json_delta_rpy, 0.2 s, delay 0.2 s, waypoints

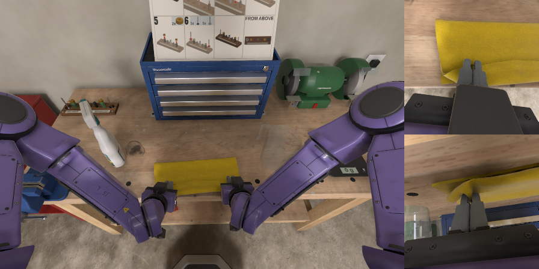R 403 -102 918, 72 4 -69, -5 100 0, 6. L 384 116 919, 71 -9 -70, -12 -99 0, 6. Base. Head 0 52. Camera 125 0 1541, 62 0 -79, 0 -100 0

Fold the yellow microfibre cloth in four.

{"right": {"position": {"x": 7.9, "y": 1.7, "z": 13.5}, "rotation": {"roll": 0.0, "pitch": 0.1, "yaw": 0.1}, "grip": 0.08}, "left": {"position": {"x": 7.3, "y": 1.3, "z": 13.2}, "rotation": {"roll": -0.1, "pitch": -0.1, "yaw": 0.2}, "grip": 0.07}}
